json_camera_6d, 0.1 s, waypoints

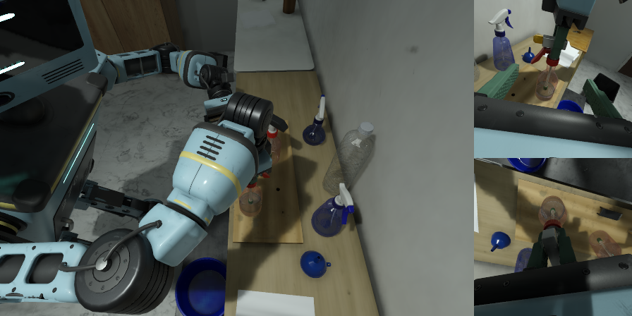R 34 43 613, 6 58 81, -43 -72 55, 16. L -3 -58 668, 32 89 -34, -95 28 -15, 104. Base. Camera 720, -5 -58 -81
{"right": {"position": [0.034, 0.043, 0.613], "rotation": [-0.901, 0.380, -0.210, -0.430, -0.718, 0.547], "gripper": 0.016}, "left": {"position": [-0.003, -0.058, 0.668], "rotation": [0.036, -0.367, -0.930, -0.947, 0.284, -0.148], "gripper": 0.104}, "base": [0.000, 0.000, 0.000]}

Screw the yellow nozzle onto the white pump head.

{"right": {"position": [0.034, 0.042, 0.613], "rotation": [-0.904, 0.373, -0.211, -0.426, -0.726, 0.540], "gripper": 0.000}, "left": {"position": [-0.004, -0.058, 0.668], "rotation": [0.035, -0.367, -0.930, -0.947, 0.285, -0.148], "gripper": 0.104}, "base": [0.000, 0.000, 0.000]}
